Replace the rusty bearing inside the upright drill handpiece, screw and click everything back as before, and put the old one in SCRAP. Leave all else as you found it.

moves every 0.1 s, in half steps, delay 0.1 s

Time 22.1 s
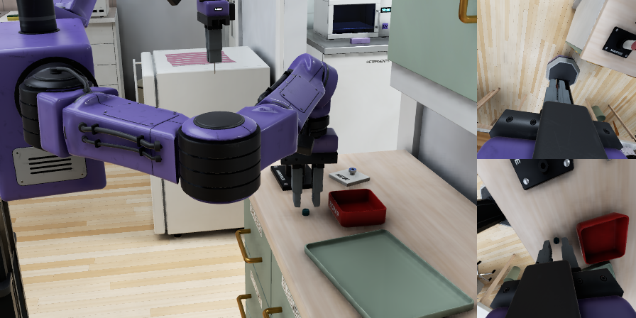C521 R528612483500600500600500501023e494561406 L486567570500600500529500404006e416509617

R500396530500558500500e517446530
R500396550500588500500e524432545
R498400567500610500500e525422556
R498408587501624502500e527414575 Le502504506
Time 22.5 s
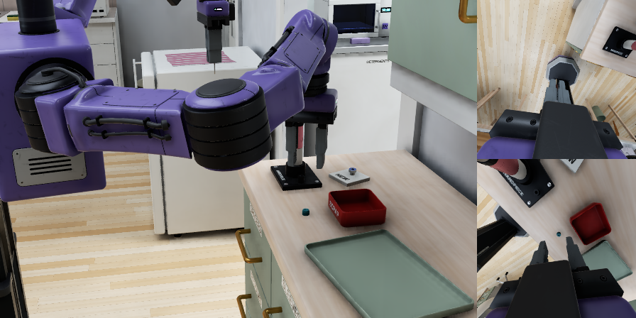C521 R528595489501600500594500465039e496552410 L486567570500600500529500404006e416509617

R498416600501628502500e523410590
R496420608501630502500e515408599
R498426610500630500500e504408605
R498446600500630500500e495418596
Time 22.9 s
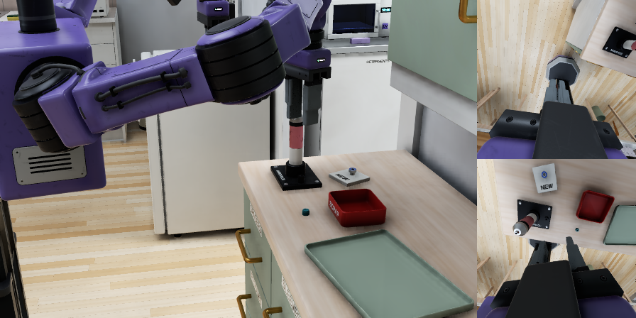C521 R528580506500600500543500410039e500537425 L486567570500600500529500404006e417509617

R498470587500628500500e489434586
R499502566502614499500e491458564
R500526550502592499500e495478546
R502550529502558499500e502500523
